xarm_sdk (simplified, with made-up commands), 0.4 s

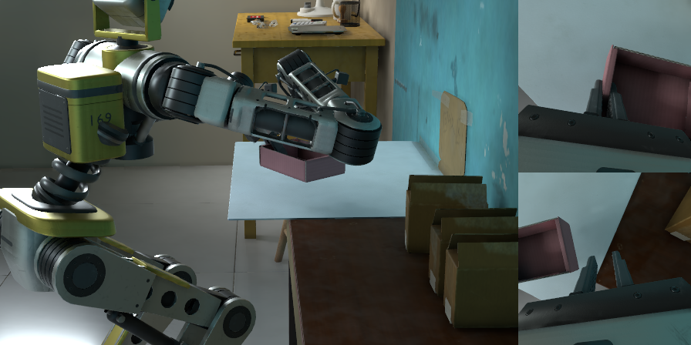R 429 -163 167, 47 0 -88, -1 -100 0, 26. L 479 89 101, 58 0 -81, 0 -100 0, 9. Base. Camera -744 -1535 631, 56 78 -28, 81 -58 -1
right.set_servo_cartesian([429.1, -163.2, 167.4, -179.9, -27.9, -0.5])
right.set_gripper_position(201)
left.set_servo_cartesian([479.0, 89.1, 100.7, -179.9, -35.5, -0.1])
left.set_gripper_position(70)
base.move(0.0, 0.0, 0.0)

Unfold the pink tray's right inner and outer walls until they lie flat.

right.set_servo_cartesian([441.1, -110.3, 147.9, -176.6, -25.2, -19.3])
right.set_gripper_position(355)
left.set_servo_cartesian([515.4, 131.7, 76.1, -179.8, -34.7, -15.4])
left.set_gripper_position(54)
base.move(0.3, 0.0, 0.0)
